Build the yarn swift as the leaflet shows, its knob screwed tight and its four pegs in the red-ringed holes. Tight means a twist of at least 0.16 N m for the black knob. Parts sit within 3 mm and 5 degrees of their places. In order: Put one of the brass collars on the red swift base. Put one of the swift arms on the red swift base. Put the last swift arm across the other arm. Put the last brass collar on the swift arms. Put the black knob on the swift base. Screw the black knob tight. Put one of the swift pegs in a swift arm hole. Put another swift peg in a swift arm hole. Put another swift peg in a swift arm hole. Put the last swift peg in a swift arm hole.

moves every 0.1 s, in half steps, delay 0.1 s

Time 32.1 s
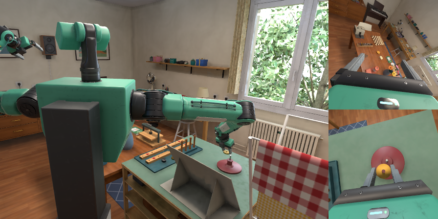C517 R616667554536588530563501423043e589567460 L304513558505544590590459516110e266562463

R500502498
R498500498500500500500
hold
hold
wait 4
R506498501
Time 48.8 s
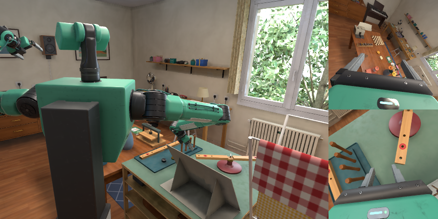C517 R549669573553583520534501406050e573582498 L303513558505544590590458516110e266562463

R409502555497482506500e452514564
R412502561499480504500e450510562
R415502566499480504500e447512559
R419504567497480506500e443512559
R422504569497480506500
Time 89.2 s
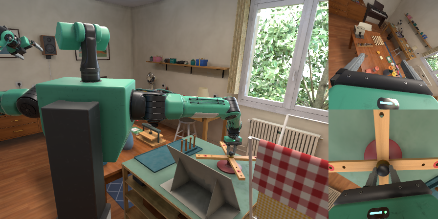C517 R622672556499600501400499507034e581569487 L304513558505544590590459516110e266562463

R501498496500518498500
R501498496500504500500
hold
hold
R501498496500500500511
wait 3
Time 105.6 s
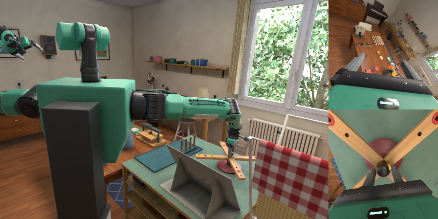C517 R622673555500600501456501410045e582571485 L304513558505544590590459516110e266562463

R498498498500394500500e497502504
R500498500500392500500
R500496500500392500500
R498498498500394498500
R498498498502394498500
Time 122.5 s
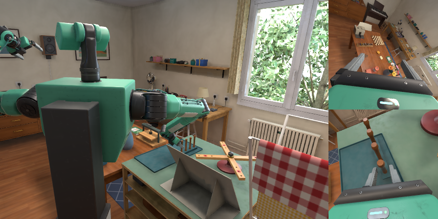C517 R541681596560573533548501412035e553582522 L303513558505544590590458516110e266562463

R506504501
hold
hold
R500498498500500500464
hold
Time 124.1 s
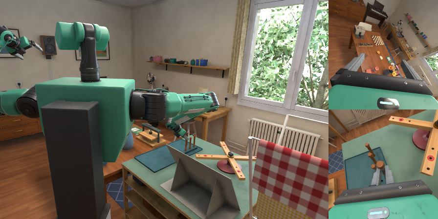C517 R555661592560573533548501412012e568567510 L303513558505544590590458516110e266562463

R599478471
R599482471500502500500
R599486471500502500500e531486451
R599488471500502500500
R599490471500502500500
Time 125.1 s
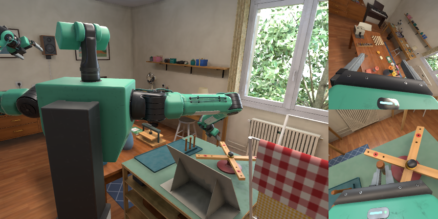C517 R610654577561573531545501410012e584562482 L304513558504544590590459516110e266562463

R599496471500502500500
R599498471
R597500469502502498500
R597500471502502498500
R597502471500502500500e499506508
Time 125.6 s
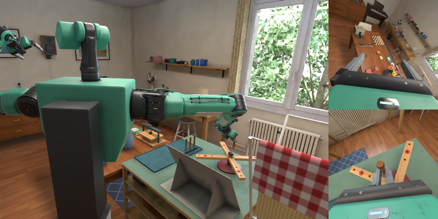C517 R638654569561573530543501410012e586564476 L304513558505544590590459516110e266562463

R592504472e495504515
R577508477500502500500
R556512482
R533512488
R516510493
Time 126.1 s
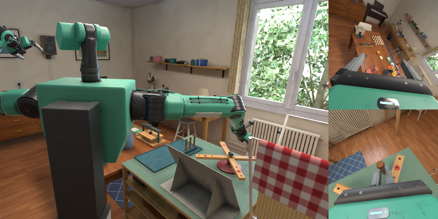C517 R659657563561573529542501409012e584567480 L304513558505544590590459516110e266562463

R505504497
hold
hold
R498498498
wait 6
R504498487
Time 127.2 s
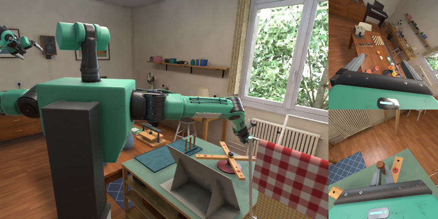C517 R660658563562573529542501409012e584568481 L304513558505544590590459516110e266562463

R513498476e505506483
R520498467e508510479
R523502463
R520502469
R512504478
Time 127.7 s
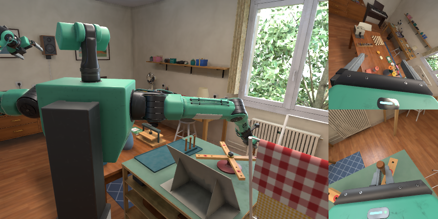C517 R665659555562573529542501409012e586569476 L304513558505544590590459516110e266562463

R506506487
R501508492
R499510496
R498512498
R498518500
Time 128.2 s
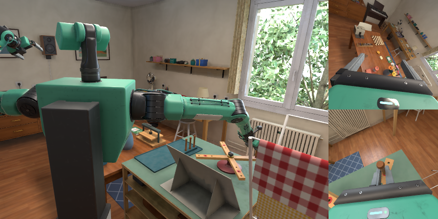C517 R667662553562573529542501409012e585570476 L304513558504544590590459516110e266562463

R496524499
R496516497
hold
R498498498
hold
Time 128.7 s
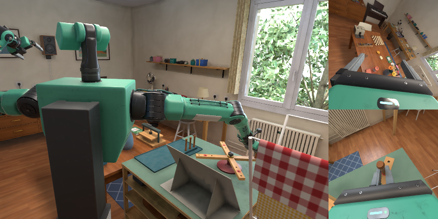C517 R667666553562573529542501409012e584572478 L304513558505544590590459516110e266562463

R498498498500500500525
hold
hold
hold
R496494497
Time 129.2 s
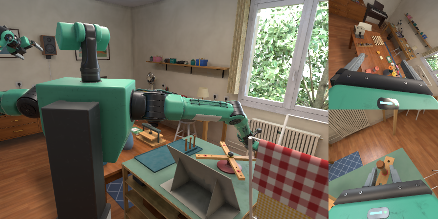C517 R667666553562573529542501409037e584572478 L304513558505544590590459516110e266562463

R485480491
R468466488
R444462494
R423466508500500498500
R411476522503502496500
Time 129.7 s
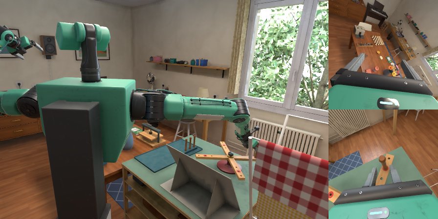C517 R657659553562573529542501409037e588566468 L304513558504544590590459516110e266562463

R403486529503502496500e502490502
R402490535503502496500 L498500500
R402492535503502496500
R403494533501502496500
R404494534501502496500
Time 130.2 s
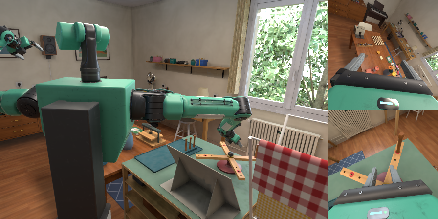C517 R631656562565570529540501408037e587565471 L304513558504544590590459516110e266562463

R404494535503502496500
R404496535503500496500e485502550
R404496537501500496500
R404496537501502496500
R404498535503502496500
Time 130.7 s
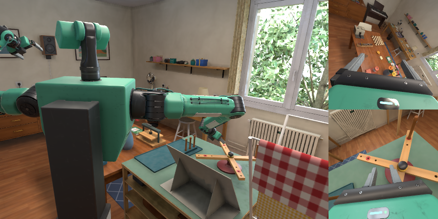C517 R604656572568567529539501408037e583567483 L303513558504544590590459516110e266562463

R406498536503502496500e472510564
R406500536501502496500e467508569
R406498538501502494500e461516570
R406502538503502494500e454516573
R406508538
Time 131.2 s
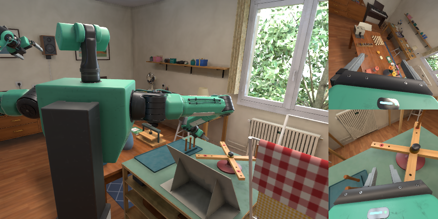C517 R577656583572563529538500407037e574570501 L303513558505544590590458516110e266562463

R405510540503502496500
R408512538
R410520539501502496500
R416528540501502494500e427530566
R430538536503500496500e431532555
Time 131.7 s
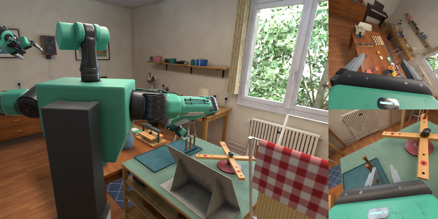C517 R552660595574560529536500407037e557578520 L303513558504544590590458516110e266562463

R450544528502500498500e440536540
R475540516
R495530507
R504518503
R504510499
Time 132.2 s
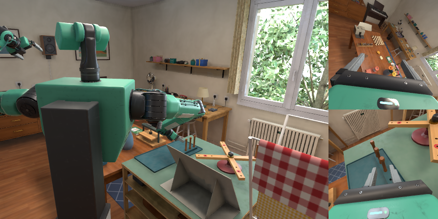C517 R542671601576559529535501406037e547585525 L303513558505544590590458516110e266562463

hold
hold
hold
hold
R512510502
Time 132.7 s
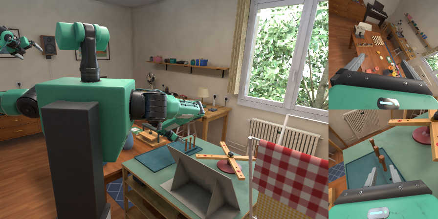C517 R543672601575559529536501407037e547585525 L303513558505544590590458516110e266562463

R523522506
R529532509
R531534510
R525528507
R518518503
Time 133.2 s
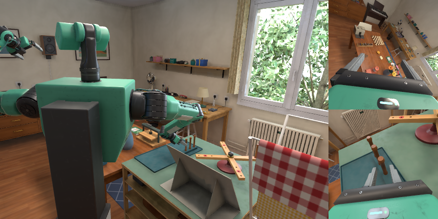C517 R550680604576559529535501407037e545590525 L303513558505544590590458516110e266562463

R512510502
R508506501
hold
hold
R500498498500500500462
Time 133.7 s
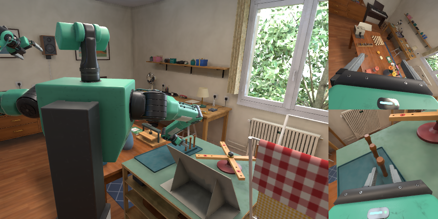C517 R551681604575559529536501407037e544591525 L303513558505544590590458516110e266562463

hold
hold
hold
R502496498
R503476496
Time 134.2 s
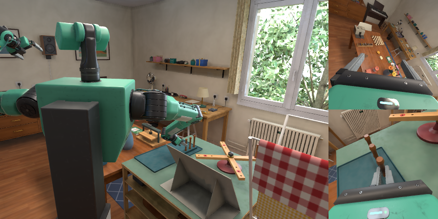C517 R551681604576559529536501407012e544591525 L303513558505544590590458516110e266562463

R503450494
R513426486500504500500
R525414472500508500500e543446485
R545424451500514500500
R563444432500520500500
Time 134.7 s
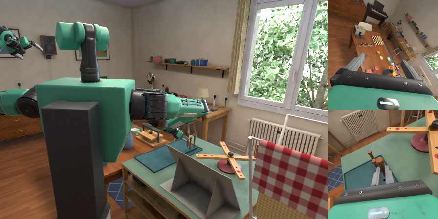C517 R556663598577559525530501405012e556579520 L303514558505544590590458516110e266562463

R573462422500524500500
R576472418500526500500
R578480417498526500500
R576484416498526500500
R576486416500526500500e540484446
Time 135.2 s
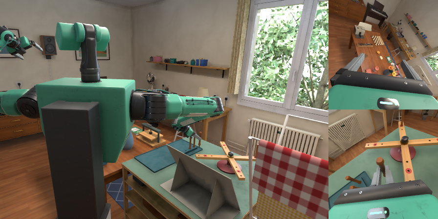C517 R576655576580559507508501400012e571573504 L303513558505544590590458516110e266562463

R577490414500526500500e536482450
R575492414500526500500
R574494416500524500500
R574496416500524500500
R572498416500526500500
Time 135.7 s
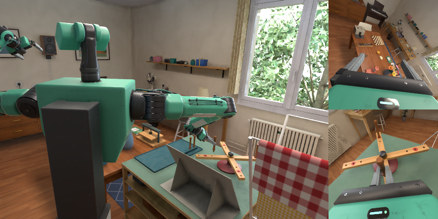C517 R597653553580559488484501401012e581570488 L303513558505544590590458516110e266562463

R572498416500526500500
R574500416498524500500
R572502416498524500500
R570506419500524500500
R559510431500522500500
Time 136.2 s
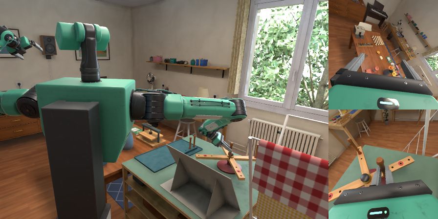C517 R617654530574559469461500408012e586568473 L303513558505544590590458516110e266562463

R544514447500516500500
R526514468500510500500
R511512484
R503506494
hold
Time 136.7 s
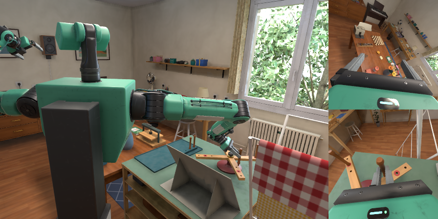C517 R624658522571559462453500412012e587569470 L304513558505544590590459516110e266562463

hold
hold
hold
R498498498
R496500497
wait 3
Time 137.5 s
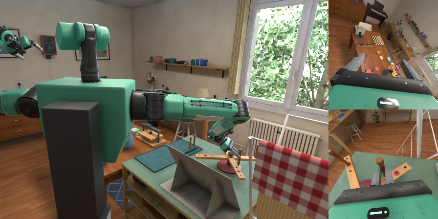C517 R624658522571559462453500412012e587569470 L304513558505544590590459516110e266562463

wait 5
R497498485
R491498472
R489498459
R488500455
R491502462
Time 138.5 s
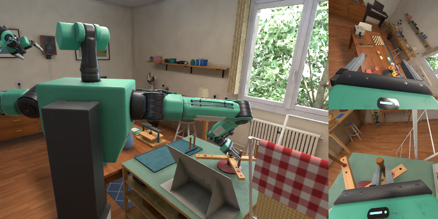C517 R621658515572559462453500412012e588567464 L304513558505544590590458516110e266562463

R493504472
R495508485
R497508493
R498510498e498500510
R500512498e498502512
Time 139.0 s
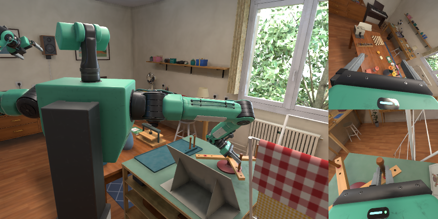C517 R620661511571559462453500412012e589567463 L303513558504544590590458516110e266562463

R500520498e497504518
R498524498
R498516498
hold
hold
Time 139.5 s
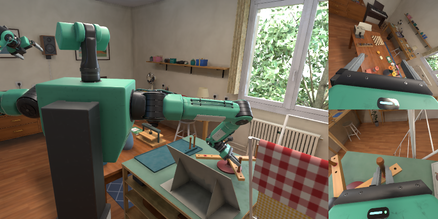C517 R620665511571559462453500412012e588568466 L304513558505544590590459516110e266562463

R500498498
R500498498500500500526
hold
hold
hold
R496496499
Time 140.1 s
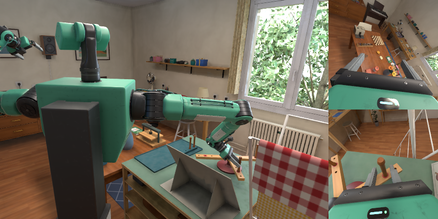C517 R620665511571559462453500412038e588568466 L304513558505544590590458516110e266562463

R482484507
R464470520
R447472545502492502500
R435482569502482502497
R432490583502476502500
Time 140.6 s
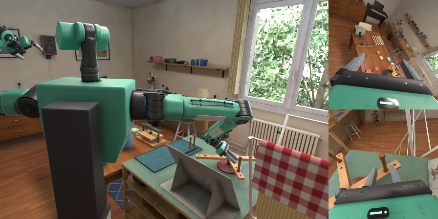C517 R611660519572560466457501410037e587568470 L304513558504544590590459516110e266562463

R433496589501472504500
R435500590501470504500e481508560
R433504589503470505500e479506561
R433506589503470505500e474512564
R435506590501470504500e473512560
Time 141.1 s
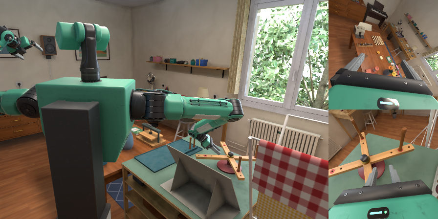C517 R593661544576563487483501401035e582571485 L303513558505544590590459516110e266562463

R435506590499470504500e471512558
R435506592501468504500e469510557
R435506592501468506500e468510555
R437508592499470506500e463512556
R437510592499470504500e459510560
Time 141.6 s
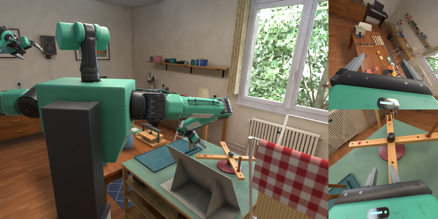C517 R575663570574567509512500401035e573574501 L303513558505544590590458516110e266562463

R437510592501468504500e460508554
R437510592501468506500e458510551
R441514591499470506500
R448518586499472504500
R457520578499474504500
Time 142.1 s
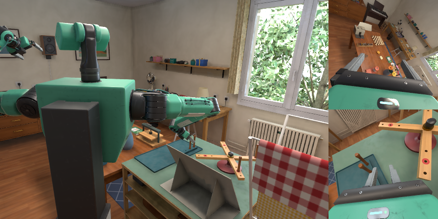C517 R558667597565570529540500408035e561578516 L303513558505544590590458516110e266562463

R476518555499482504500
R492516531500490502500
R502512513
R503506505
R504502501
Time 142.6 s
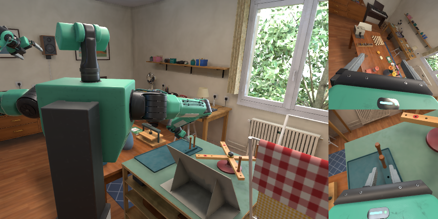C517 R553672608560571536551500414035e555581520 L303513558505544590590458516110e266562463

hold
R502498498500498500500
hold
hold
hold
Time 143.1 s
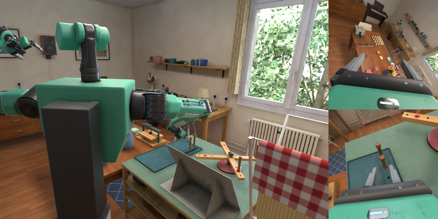C517 R553672608560571536551500414035e555581520 L303513558505544590590458516110e266562463

hold
hold
R503500496
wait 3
R510510502
R521522508
